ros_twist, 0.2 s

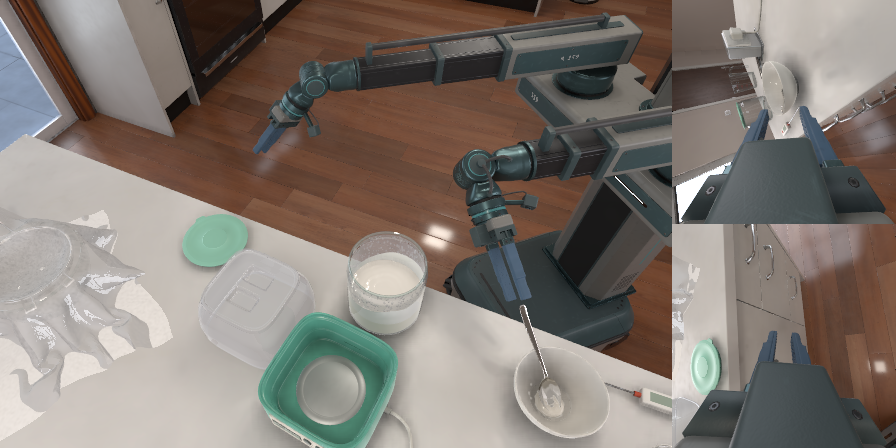R 888 -314 953, 63 -11 -77, -71 -47 -52, 20. L 551 315 1025, 3 88 -47, -3 -47 -88, 46. Camera 962 619 1763, -17 -60 -78, -95 32 -4

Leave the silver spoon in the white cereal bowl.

right_twist: {linear: {x: 0.000, y: 0.000, z: 0.000}, angular: {x: 0.00, y: 0.00, z: 0.00}}
right_gripper: {position: 0.020}
left_twist: {linear: {x: -0.002, y: -0.044, z: 0.013}, angular: {x: 0.05, y: 0.01, z: 0.00}}
left_gripper: {position: 0.046}
